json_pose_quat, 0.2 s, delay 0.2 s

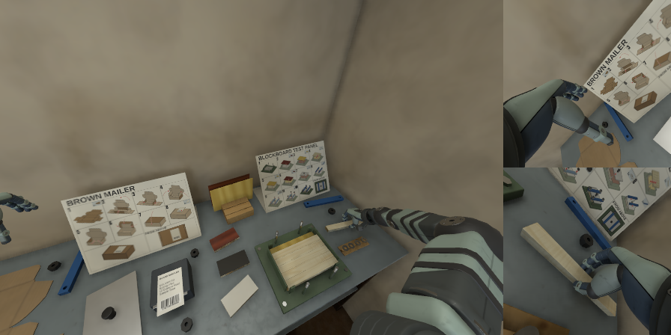R 402 -643 19, 0 1 -100, 98 -19 0, 19, tips 13 23 104, 21 55 106, 6 55 105, -8 35 48. L 582 403 359, 0 0 -100, -100 0 0, 81, tips 13 10 103, 18 -89 104, 3 -89 105, -11 -90 102. Base. Head -22 37. Camera 134 -34 717, 74 -30 -60, -38 -93 0
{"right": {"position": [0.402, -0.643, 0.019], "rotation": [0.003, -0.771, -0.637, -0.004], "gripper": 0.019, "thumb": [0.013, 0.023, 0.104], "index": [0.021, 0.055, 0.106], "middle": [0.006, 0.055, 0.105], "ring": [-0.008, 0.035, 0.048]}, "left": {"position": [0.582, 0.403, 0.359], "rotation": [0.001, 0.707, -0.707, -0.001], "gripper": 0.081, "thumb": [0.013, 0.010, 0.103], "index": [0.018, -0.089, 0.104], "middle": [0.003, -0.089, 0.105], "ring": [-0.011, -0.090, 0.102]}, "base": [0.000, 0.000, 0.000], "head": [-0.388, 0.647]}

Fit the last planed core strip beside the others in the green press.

{"right": {"position": [0.404, -0.641, 0.066], "rotation": [-0.001, -0.768, -0.640, -0.005], "gripper": 0.005, "thumb": [0.015, 0.042, 0.098], "index": [0.019, 0.043, 0.102], "middle": [0.005, 0.046, 0.101]}, "left": {"position": [0.581, 0.403, 0.359]}}
